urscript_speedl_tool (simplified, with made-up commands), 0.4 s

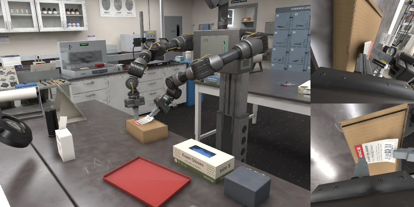R -126 476 1353, 8 99 -11, 86 -1 51, 0. L -42 481 1404, -70 57 -42, -49 -82 -29, 0. Base. Camera 582, -1 28 96, 100 4 0

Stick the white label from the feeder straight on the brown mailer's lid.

right: speedl(in_tool([-0.005, 0.002, 0.011, 0.00, 0.00, 0.00]), a=5)
right: rq_move(254)
left: speedl(in_tool([0.000, 0.000, 0.000, 0.00, 0.00, 0.00]), a=5)
left: rq_move(255)
set_base([0.000, 0.000, 0.000])
